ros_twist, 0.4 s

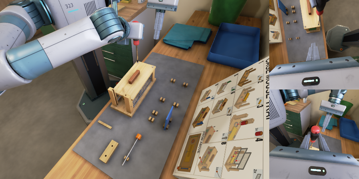R 447 79 1066, -48 71 -51, 83 56 1, 33. L 437 214 995, 12 -32 -94, -93 -36 0, 0. Base. Camera 904 -269 1362, -55 38 -75, 63 78 -7

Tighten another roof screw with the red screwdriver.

right_twist: {linear: {x: -0.001, y: 0.001, z: -0.002}, angular: {x: -0.02, y: 0.00, z: -0.61}}
right_gripper: {position: 0.023}
left_twist: {linear: {x: 0.000, y: -0.001, z: 0.000}, angular: {x: 0.00, y: 0.00, z: 0.00}}
left_gripper: {position: 0.000}
cmd_vel: {linear: {x: 0.000, y: 0.000}, angular: {z: 0.000}}
